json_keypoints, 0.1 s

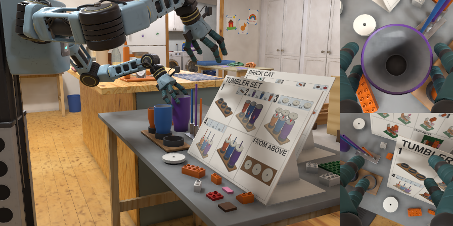R 584 -172 338, 49 35 -80, 58 -82 0, 84, tips 19 -50 131, 19 51 131, -19 50 131, -19 -50 131. L 558 159 128, 52 -38 -77, -59 -81 0, 100, tips 19 58 131, 19 -58 131, -19 -58 131, -19 58 131. Base. Camera 272 -1247 386, 16 96 -21, 99 -17 -1
{"right": {"points": [525.6, -213.5, 433.9, 554.2, -129.2, 338.0, 614.2, -214.3, 337.7], "thumb": [19.1, -49.8, 130.7], "index": [18.6, 50.6, 131.2], "middle": [-18.6, 50.1, 131.2], "ring": [-18.6, -49.6, 131.1]}, "left": {"points": [495.8, 204.5, 219.8, 523.0, 110.7, 127.9, 593.4, 207.5, 127.8], "thumb": [18.8, 57.9, 131.0], "index": [18.6, -58.1, 131.3], "middle": [-18.6, -58.1, 131.2], "ring": [-18.6, 58.2, 130.8]}, "base": [0.0, 0.0, 0.000]}

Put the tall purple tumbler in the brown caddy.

{"right": {"points": [525.5, -213.4, 433.9, 553.9, -128.9, 338.0, 614.3, -214.5, 337.7], "thumb": [19.0, -50.1, 130.7], "index": [18.6, 50.6, 131.1], "middle": [-18.6, 51.1, 131.0], "ring": [-18.6, -50.6, 131.0]}, "left": {"points": [495.6, 204.4, 219.1, 524.8, 113.3, 127.2, 591.3, 204.8, 127.2], "thumb": [18.8, 52.9, 131.0], "index": [18.6, -53.1, 131.2], "middle": [-18.6, -53.1, 131.2], "ring": [-18.6, 52.2, 130.8]}}
